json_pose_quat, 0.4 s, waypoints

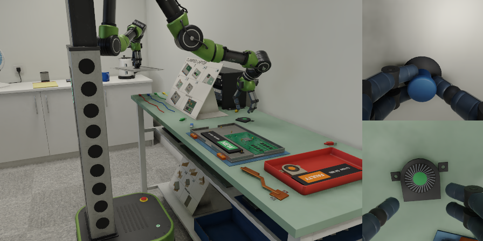R 569 -238 63, 0 0 -100, 36 -93 0, 50, tips 0 -34 146, 12 33 147, -12 33 147. L 236 467 213, 0 0 -100, -8 100 0, 11, tips 0 16 144, 12 -13 145, -12 -12 145. Base. Camera -229 -1369 423, 37 88 -30, 92 -39 -1
{"right": {"position": [0.569, -0.238, 0.063], "rotation": [0.002, -0.983, -0.181, 0.001], "gripper": 0.050, "thumb": [0.000, -0.034, 0.146], "index": [0.012, 0.033, 0.147], "middle": [-0.012, 0.033, 0.147]}, "left": {"position": [0.236, 0.467, 0.213], "rotation": [0.001, 0.042, -0.999, 0.000], "gripper": 0.011, "thumb": [0.000, 0.016, 0.144], "index": [0.012, -0.013, 0.145], "middle": [-0.012, -0.012, 0.145]}, "base": [0.000, 0.000, 0.000]}

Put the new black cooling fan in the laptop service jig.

{"right": {"position": [0.566, -0.237, 0.021], "gripper": 0.055, "thumb": [0.000, -0.036, 0.146], "index": [0.012, 0.036, 0.147], "middle": [-0.012, 0.036, 0.147]}, "left": {"position": [0.235, 0.467, 0.214], "gripper": 0.000, "thumb": [0.000, 0.002, 0.139], "index": [0.012, 0.002, 0.139], "middle": [-0.012, 0.001, 0.139]}}
